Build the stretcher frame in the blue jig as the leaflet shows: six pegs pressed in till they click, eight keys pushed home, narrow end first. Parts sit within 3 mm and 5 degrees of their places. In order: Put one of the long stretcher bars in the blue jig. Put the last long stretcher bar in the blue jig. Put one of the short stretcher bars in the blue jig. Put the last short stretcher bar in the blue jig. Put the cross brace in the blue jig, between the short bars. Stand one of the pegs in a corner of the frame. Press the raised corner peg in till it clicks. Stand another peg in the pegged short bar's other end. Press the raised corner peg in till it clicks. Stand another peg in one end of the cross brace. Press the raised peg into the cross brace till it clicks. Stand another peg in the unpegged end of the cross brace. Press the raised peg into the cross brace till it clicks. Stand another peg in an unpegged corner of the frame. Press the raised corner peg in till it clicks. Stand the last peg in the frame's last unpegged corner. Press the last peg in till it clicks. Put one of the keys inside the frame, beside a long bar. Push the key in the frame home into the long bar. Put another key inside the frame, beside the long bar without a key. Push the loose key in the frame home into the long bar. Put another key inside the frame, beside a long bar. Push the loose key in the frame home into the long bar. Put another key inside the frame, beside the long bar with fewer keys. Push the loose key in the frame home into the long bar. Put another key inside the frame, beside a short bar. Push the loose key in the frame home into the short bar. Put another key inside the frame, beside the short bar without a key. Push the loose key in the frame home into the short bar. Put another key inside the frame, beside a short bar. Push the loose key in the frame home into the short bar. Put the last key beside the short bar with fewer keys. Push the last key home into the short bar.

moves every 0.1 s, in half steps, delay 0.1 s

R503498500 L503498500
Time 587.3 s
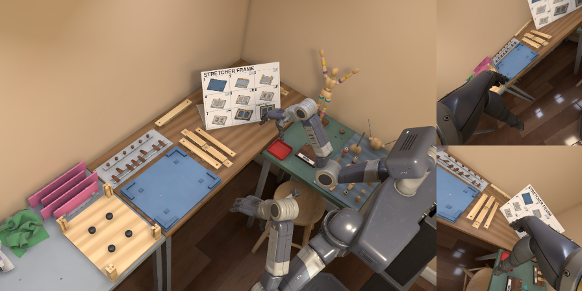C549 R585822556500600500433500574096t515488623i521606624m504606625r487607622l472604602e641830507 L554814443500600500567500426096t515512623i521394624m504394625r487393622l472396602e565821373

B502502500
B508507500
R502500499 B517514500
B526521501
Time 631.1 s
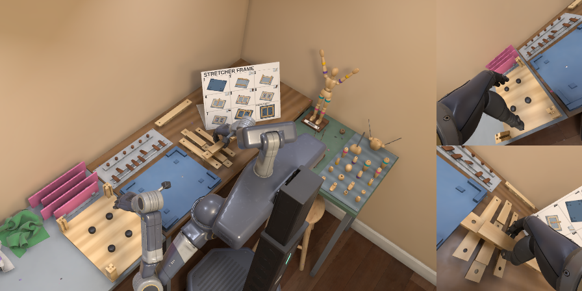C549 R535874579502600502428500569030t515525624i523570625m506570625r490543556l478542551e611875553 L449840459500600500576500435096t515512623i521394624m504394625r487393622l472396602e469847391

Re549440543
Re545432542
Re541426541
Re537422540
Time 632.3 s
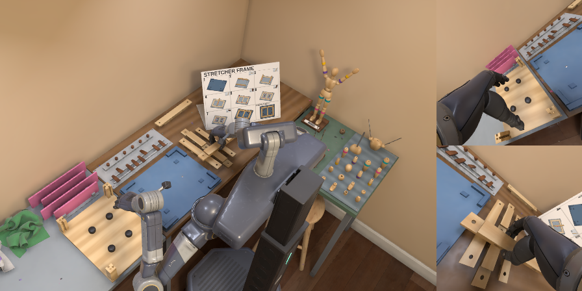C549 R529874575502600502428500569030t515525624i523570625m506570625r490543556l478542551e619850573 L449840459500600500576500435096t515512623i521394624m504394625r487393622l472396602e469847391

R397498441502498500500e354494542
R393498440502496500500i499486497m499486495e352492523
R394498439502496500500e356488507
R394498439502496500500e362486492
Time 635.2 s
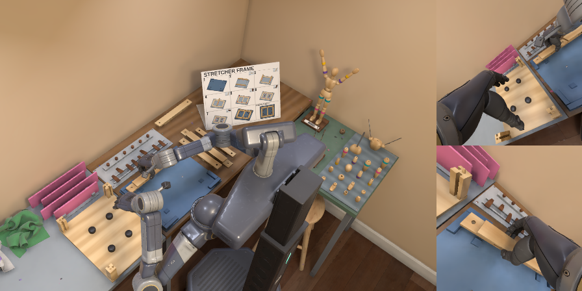C549 R452881534501600503424499564030t515524624i524570626m506570625r490543556l478542551e534842563 L449840459500600500576500435096t515512623i521394624m504394625r487393622l472396602e469847391

R503508503
R505504505
R507500506
R505502503502500499500
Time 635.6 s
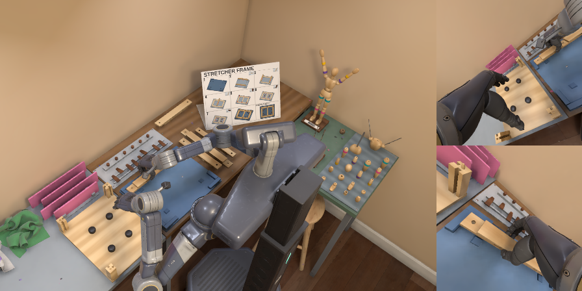C549 R452884535501600503424499565030t515524624i524570626m506570625r490543556l478542551e535843563 L449840459500600500576500435096t515512623i521394624m504394625r487393622l472396602e469847391

R502508500503500497500
R498506501503500497500
R497502503
R500504502
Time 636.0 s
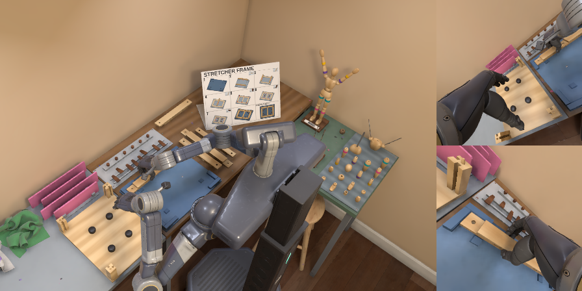C549 R452885535503600505424499564030t515524624i524570626m506570625r490543556l478542551e535843562 L449840459500600500576500435096t515512623i521394624m504394625r487393622l472396602e469847391

R502510500
R502508499
hold
R502502499
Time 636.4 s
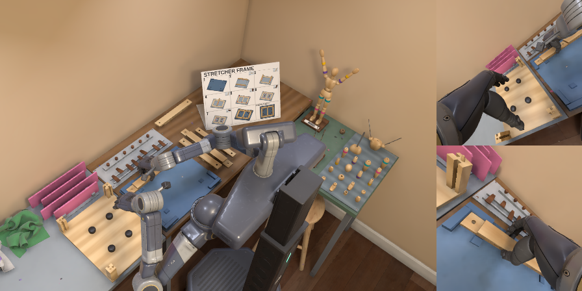C549 R452887535503600505424499565030t515524624i524569626m506569625r490543556l478542551e535844562 L449840459500600500576500435096t515512623i521394624m504394625r487393622l472396602e469847391

hold
Rt502520495i498490497m500490496
Rt500507499i499496499m500496499
Rt500499500i500501500m500501500
Rt500498500i501502500m500502500
Rt500497500i501504500m500504500
Rt500497500i500504500m500504500
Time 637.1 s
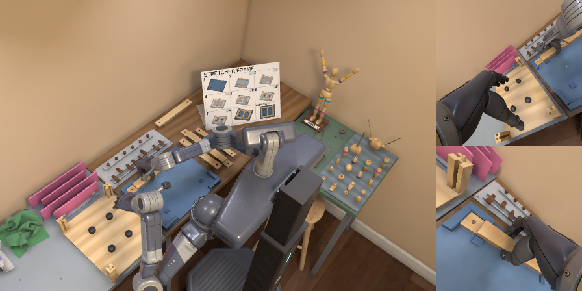C549 R452887535503600505424499564033t515522625i523571625m506571625r490543556l478542551e535844562 L449840459500600500576500435096t515512623i521394624m504394625r487393622l472396602e469847391

Rt500490500i500509500m500510500r500500503l501498502
Rt500489500m500507500r500499504l500499503
Rt501490499r500498507l501498506
Rt500498500r500499504
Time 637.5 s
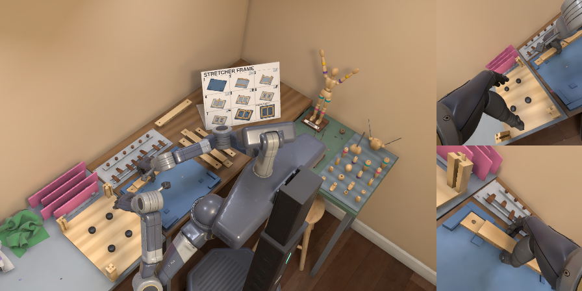C549 R452887535503600505424499564051t515514625i524579625m506580625r490542558l478540553e535844562 L449840459500600500576500435096t515512623i521394624m504394625r487393622l472396602e469847391

Rt500502500r500500504l500500503
Rr500500502l500500502
Rr500500502l500500502
R504496499r500500502
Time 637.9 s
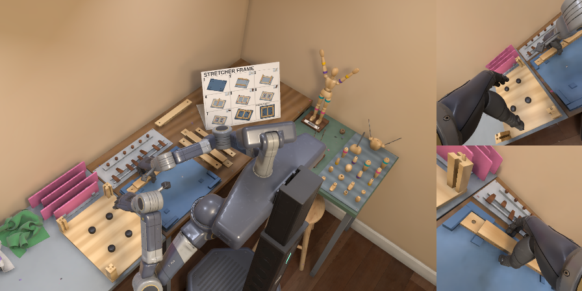C549 R452887535503600505424499564053t515512624i524581625m506580625r490541564l478540558e535844562 L449840459500600500576500435096t515512623i521394624m504394625r487393622l472396602e469847391

Rr500499501
Rr500499501
R502496500
R502488500
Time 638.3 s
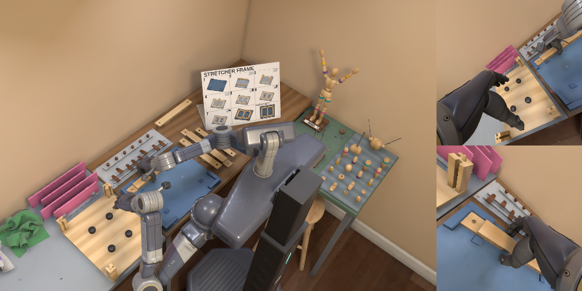C549 R452887535503600505424499564053t515513624i524581625m506580625r490540566l478539559e535844562 L449840459500600500576500435096t515512623i521394624m504394625r487393622l472396602e469847391

R502480499
R502472499e493482504
R507468504500498500500
R527468523498480500500
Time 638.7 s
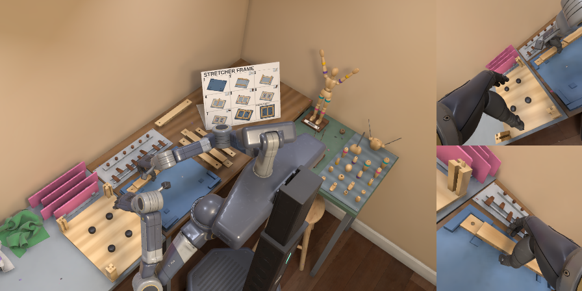C549 R452883535503600505424499564053t515513624i524581625m506580625r490540566l478539559e534842563 L449840459500600500576500435096t515512623i521394624m504394625r487393622l472396602e469847391

R551472546498462500500
R572482567498448501500e608510578
R584494577498442501500e633512576
R587498579498440500500
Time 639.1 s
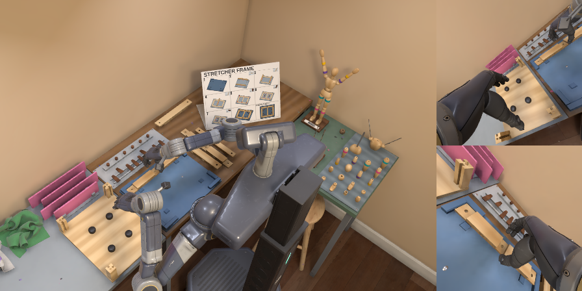C549 R459878541502600505412499548053t515513624i524581625m506580625r490540566l478539559e549842575 L449840459500600500576500435096t515512623i521394624m504394625r487393622l472396602e468847391

R588500577496438499500
R587498579496438499500
R587498581498440500500
R585500581498440500500
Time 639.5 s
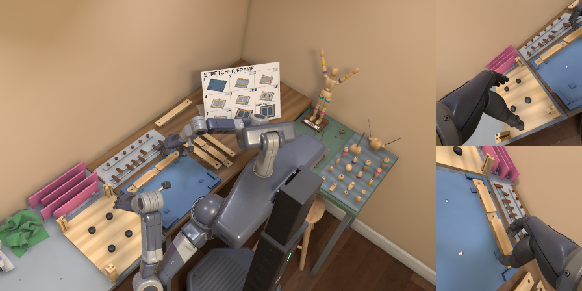C549 R480877561500600503400500498053t515513624i524581625m506580625r490540566l478539559e579845584 L449840459500600500576500435096t515512623i521394624m504394625r487393622l472396602e469847391

R585500581498438500500e568492500
R585498581499438498500
R584500578499440498500
R577508571499444498500
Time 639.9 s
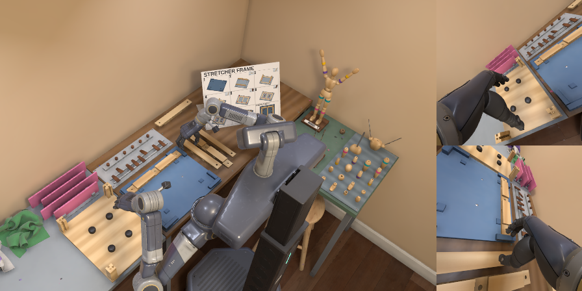C549 R499877579499600501411500454053t515513624i524581625m506580625r490540566l478539559e596844585 L449840459500600500576500435096t515512623i521394624m504394625r487393622l472396602e469847391

R566514560499450498500
R539522534499468498500
R514526510501486496500e493498502
R502516499e495496503
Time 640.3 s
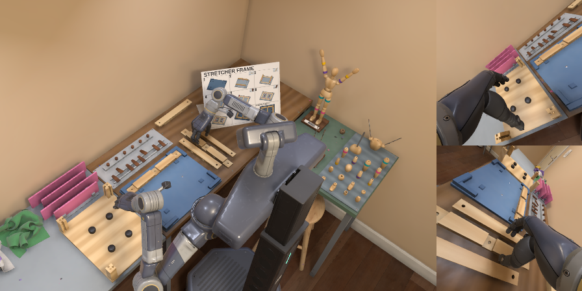C549 R512879591499600499431499428053t515513624i524581625m506580625r490540566l478539559e597843585 L449840459500600500576500435096t515512623i521394624m504394625r487393622l472396602e469847391

R500504498
hold
R502500499500500500500
Rt500504500i500496500m501496500
R500500500t500505500i500495500m501495500
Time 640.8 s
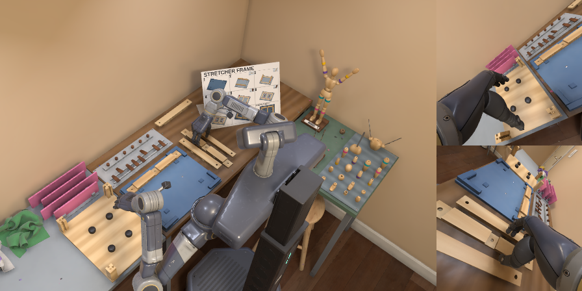C549 R513883592501600500434500425053t515513624i524581625m506580625r490540566l478539559e597843585 L449840459500600500576500435096t515512623i521394624m504394625r487393622l472396602e468847391

R500504502t500505500i500495500m500495500
R502508500i500498500m500499500
R502512499t501511498i499495499m500495498r500500498l500500499
R502516499t500503500i500498500m500498500r500501500l501500500
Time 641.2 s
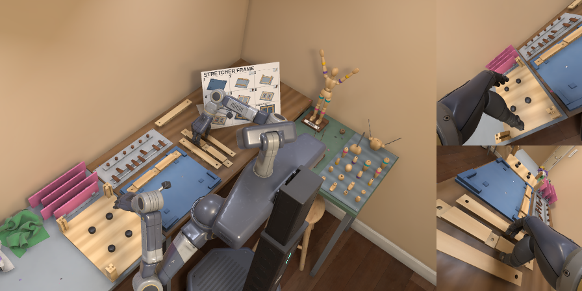C549 R513884592501600500434500425043t515518624i524576625m506575625r490540566l478539559e596844585 L449840459500600500576500435096t515512623i521394624m504394625r487393622l472396602e468847391

R502518500t500499500i500500501m500500501r500500501
R502520500i500502501m500502501
R500522498i500501500l500500501
R500514498
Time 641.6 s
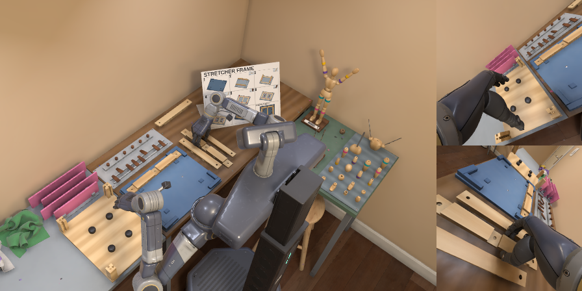C549 R513888592501600500434500425039t515520624i524575626m506574626r490540566l479539559e596846584 L449840459500600500576500435096t515512623i521394624m504394625r487393622l472396602e468847391

Rm500503501
Rm500504501
Rm500505502
Rt500504500i500495500m500499501
Rt500505500m500498501
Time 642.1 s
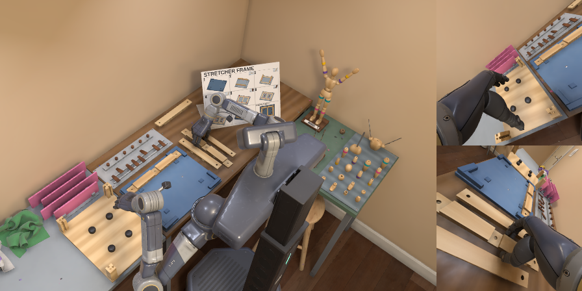C549 R513889592500600499433499425039t515519624i524575626m506572624r490540566l479539560e596846583 L449840459500600500576500435096t515512623i521394624m504394625r487393622l472396602e468847391

R500508498502500499500i500495500m500497501
Rt500499500i500494500m500496501
Ri500497500m500502501
Rt501511498i499496499m500497499r500500499l500500499
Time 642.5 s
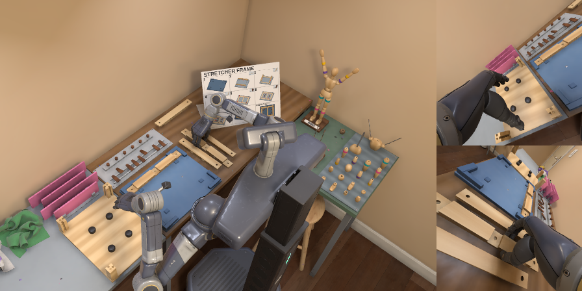C549 R512889592499600500433499425034t515521624i524570626m507570625r490540566l479539560e596847583 L449840459500600500576500435096t515512623i521394624m504394625r487393622l472396602e468847391

Rt502523495i499493498m499493497r500500497l500500497
Rt502530491i499488496m499489496
Rt502526492i499487496m499488496r500500497l501500497
R504502501t502526492i498485496m499487496r500500497l501501498
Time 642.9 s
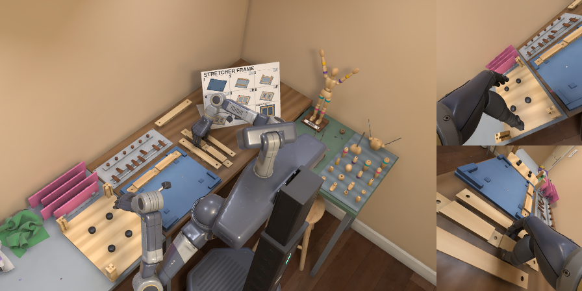C549 R512889592499600499434499425030t515524624i524569625m506569624r490540564l479539557e596847583 L449840459500600500576500435096t515512623i521394624m504394625r487393622l472396602e468847391

R502494500r500500497l501501498
R502482500r500500497l500500498
R501466496500502500500
R499450477500514500500r500500497l500500498e515482506
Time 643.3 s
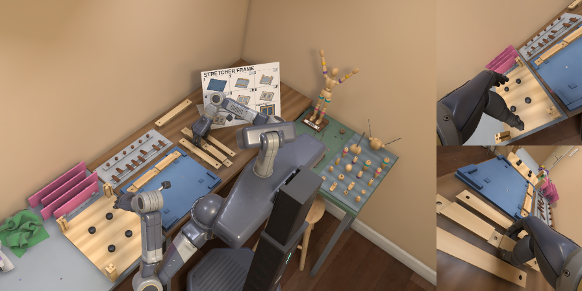C549 R512886592500600500433500425030t515524624i523569626m506569625r490540560l479540554e596846584 L449840459500600500576500435096t515512623i521394624m504394625r487393622l472396602e468847391

R499442454500528498500
R496458427500550498500
R493482405502570500500r500501498l500501498
R493494395500576500500
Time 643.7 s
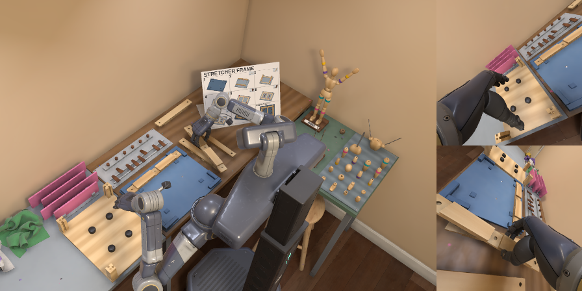C549 R512877583501600501419501442030t515524624i523569626m506569625r491540558l479540553e603845583 L449840459500600500576500435096t515512623i521394624m504394625r487393622l472396602e468847391

R491496395498574501500e507558465
R490498399500574502500r499502499l500501499e476566465
R491498403500574500500e451548482
R491498405500572500500
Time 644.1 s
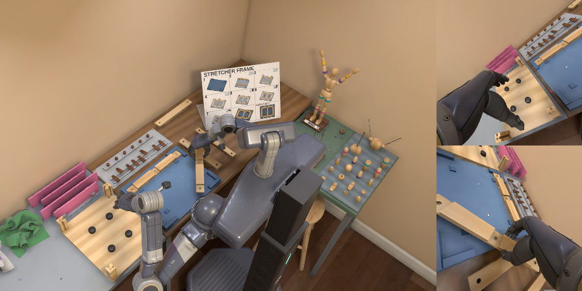C549 R509877558501600501400501502030t515524624i523569626m506569625r490542556l478542551e605856576 L449840459500600500576500435096t515512623i521394624m504394625r487393622l472396602e468847391

R492498407500570502500
R492496407500566502500e361510496
R490498407500560500500e338484497
R491498405502548500500e330462487
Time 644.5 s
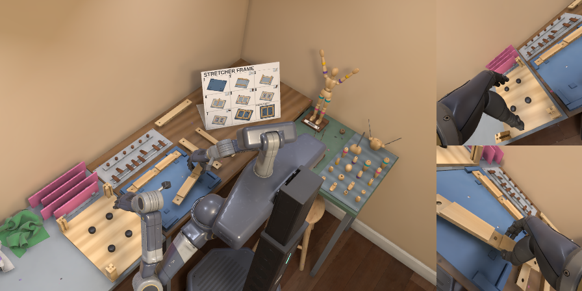C549 R507876537500600500414500550030t515524624i523569626m506569625r490542556l478542551e583861575 L449840459500600500576500435096t515512623i521394624m504394625r487393622l472396602e468847391

R491500403502528500500e339424493
R493502412e366404493
R497510446e424434491
R501518478e477474501
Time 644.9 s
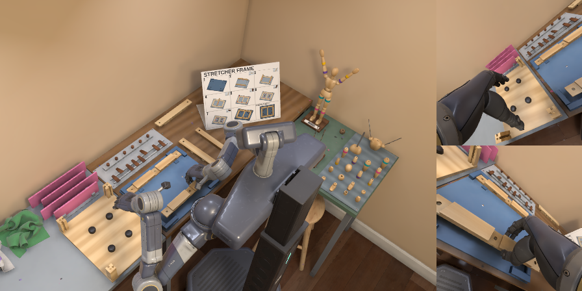C549 R505877519500600502424499565030t515524624i523569626m506569625r490542556l478542551e548847572 L449840459500600500576500435096t515512623i521394624m504394625r487393622l472396602e468847391

R503514495
hold
hold
hold
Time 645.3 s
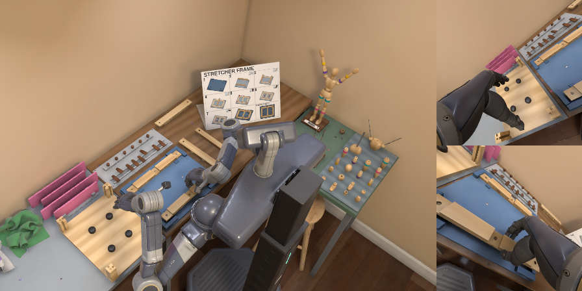C549 R505880516500600501424499565030t515524624i523569626m506569625r490542556l478542551e545843572 L449840459500600500576500435096t515512623i521394624m504394625r487393622l472396602e468847391

hold
R502498500500500502500
R502500500e500492506
R502502500500500502500e498484508
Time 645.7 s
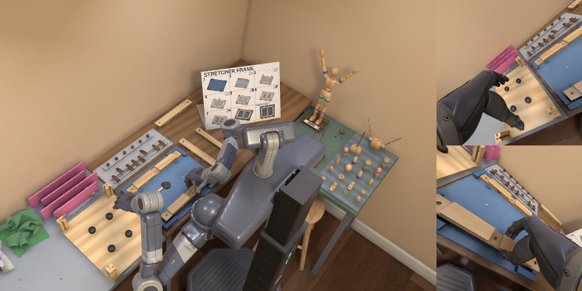C549 R505880516500600501424499565030t515524624i523569626m506569625r490542556l478542551e545843572 L449840459500600500576500435096t515512623i521394624m504394625r487393622l472396602e469847391

R502508500500500502500e500484508
R502514500e500486506
R502512499e497486505
R500506498e493484502
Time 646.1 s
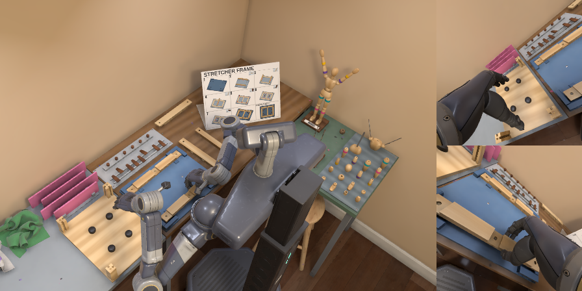C549 R505882516499600501424499565030t515524624i523569626m506569625r490542556l478542551e545840573 L449840459500600500576500435096t515512623i521394624m504394625r487393622l472396602e469847391

R499502496e492484500
R499502496e492484500
R501504496497500503500e499490504
R504508499495500505500e511502507
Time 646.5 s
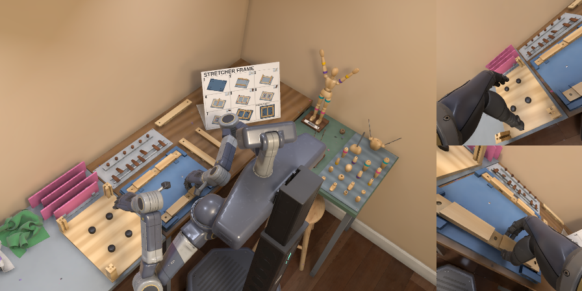C549 R504883515499600501424499565030t515524624i523569626m506569625r490542556l478542551e543837573 L449840459500600500576500435096t515512623i521394624m504394625r487393622l472396602e469847391

R507506498
R507502496
R507506498
R504512499
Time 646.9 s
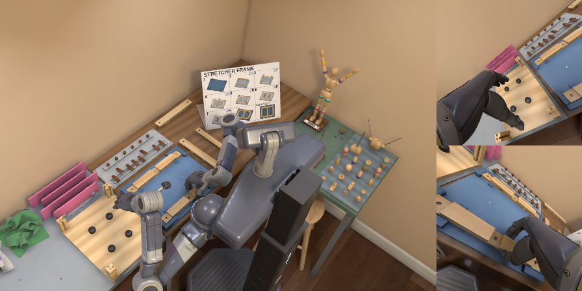C549 R505884515497600499424499565030t515524624i523569626m506569625r490542556l478542551e544837574 L449840459500600500576500435096t515512623i521394624m504394625r487393622l472396602e468847391

R504510501
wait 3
Rt500514497i499492498m500494498
Rt500501500i500500501m500499500
Rt500499500i500502500m500501500
Rt500497500i500503500m500503500
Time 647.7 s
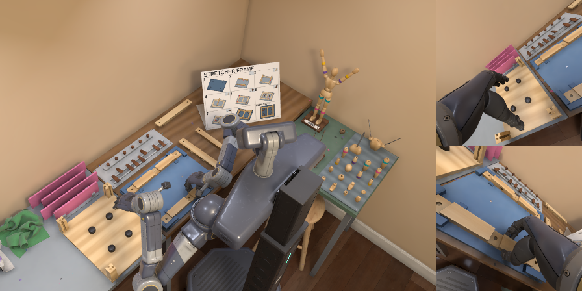C549 R505886515497600498424499565032t515523624i523570626m506570625r490542556l478542551e545838574 L449840459500600500576500435096t515512623i521394624m504394625r487393622l472396602e468847391

Rt500497500i500503499m500504500
R502500499t500492500i500508500m500508500r500499502l500499501
Rt500492500i500509500m500508500r500497503l501497503
Rr500499506l500499504
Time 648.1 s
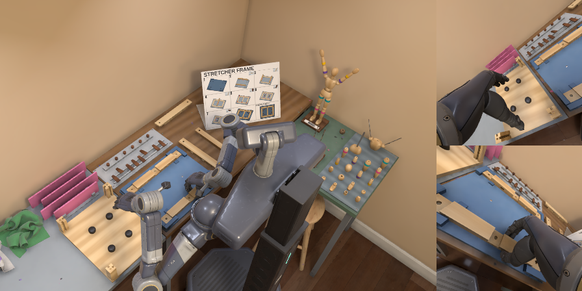C549 R505886515497600498424499565038t515520624i523573626m506573625r490542556l478542551e544838574 L449840459500600500576500435096t515512623i521394624m504394625r487393622l472396602e468847391

Rr500499504l500499503
Rr500500503l501499506
Rr500500502
Rr500500502
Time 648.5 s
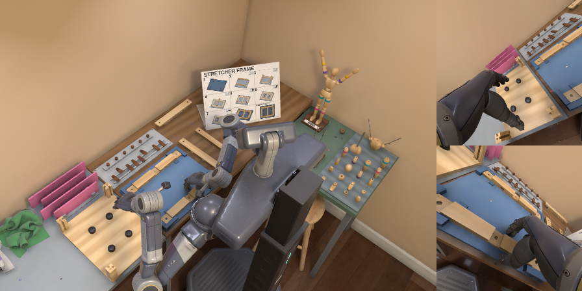C549 R505886515497600498424499565053t515513624i523581626m506580625r490540561l478540555e544838574 L449840459500600500576500435096t515512623i521394624m504394625r487393622l472396602e468847391

R504496501r500500502
R504496499r500500502l500500501
Rr500500502
R502498499
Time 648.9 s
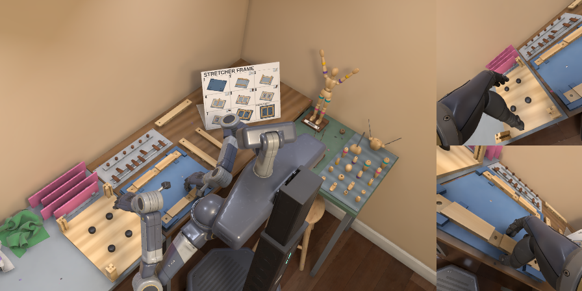C549 R506886515497600499424499565053t515513624i523581626m506580625r490540564l479539559e544838574 L449840459500600500576500435096t515512623i521394624m504394625r487393622l472396602e468847391

R502492500
R502484500e493480502
R502476500e489472501
R502470499e491480502
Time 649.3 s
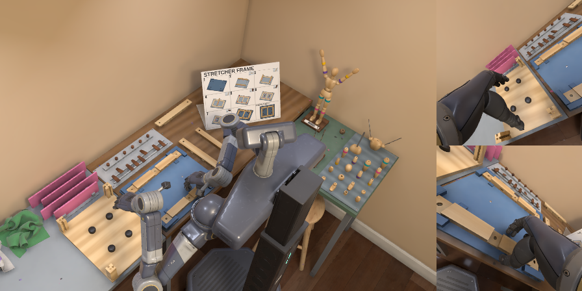C549 R506885515497600499424499565053t515513624i523581626m506580625r490540566l479539560e544836574 L449840459500600500576500435096t515512623i521394624m504394625r487393622l472396602e468847391

R497470520
R488474557
R480484590
R475494609e603468557
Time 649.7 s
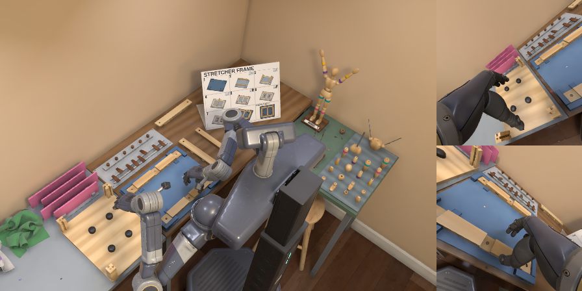C549 R504878520497600499424499565053t515513624i523581626m506580625r490540566l479539560e548832578 L449840459500600500576500435096t515512623i521394624m504394625r487393622l472396602e469847391

R471498616500500500500e604468546
R471498616e595474532
R472498615500500500500
R471498616
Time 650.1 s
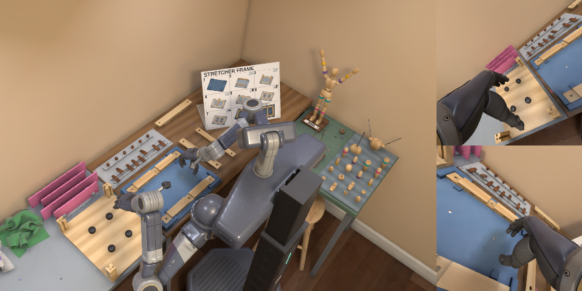C549 R497877545498600498424499565053t515513624i523581626m506580625r490540566l479539560e570825589 L449840459500600500576500435096t515512623i521394624m504394625r487393622l472396602e468847391

R471498616502500500500e550490506
R471500616502498499500e536486505
R471500616e522492501
R472498615e512492501
